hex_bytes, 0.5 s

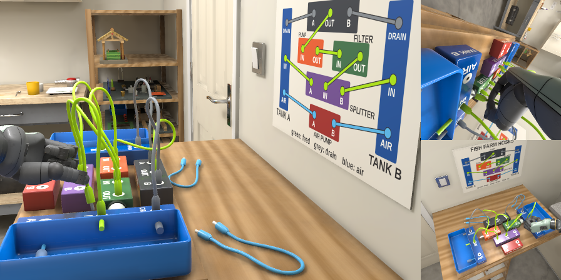R -206 259 735, 92 31 26, -33 21 92, 0, tips 22 46 129, 25 63 132, 8 54 76, -14 51 68. Base. Camera 371, 0 25 97, 100 0 0

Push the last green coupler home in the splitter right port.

671B906F3721859927FF7800800800800800800800800800800800800800800800
